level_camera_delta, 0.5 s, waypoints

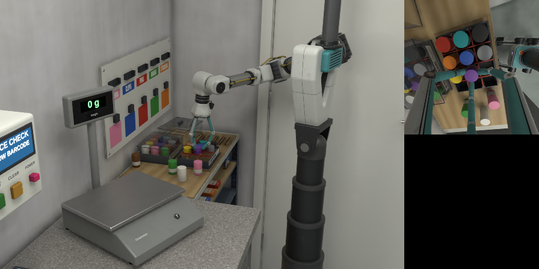R -17 797 2002, -9 100 0, 46 4 -88, 30, tips 0 -23 198, 19 11 199, -17 9 199. Base. Camera 878, 0 35 94, 100 0 0

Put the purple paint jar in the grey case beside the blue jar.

R500509501500500500485t500510498i488490496m509493497 B500500500
